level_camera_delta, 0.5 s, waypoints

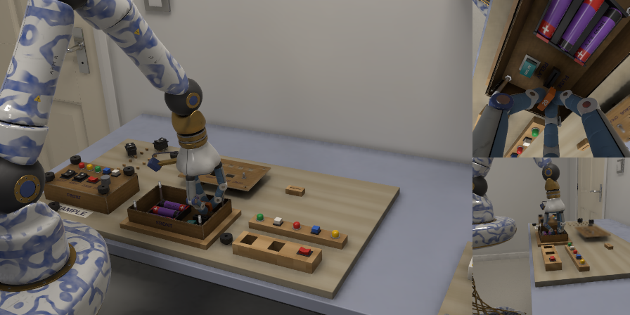R -110 701 1221, 10 99 4, 45 -8 89, 5, tips 0 -17 145, 5 4 146, -6 4 145. Base. Camera 766, -3 44 90, 100 7 0

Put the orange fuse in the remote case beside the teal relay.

R486505505486498506495t500508497i488492492m511494493 B500500500
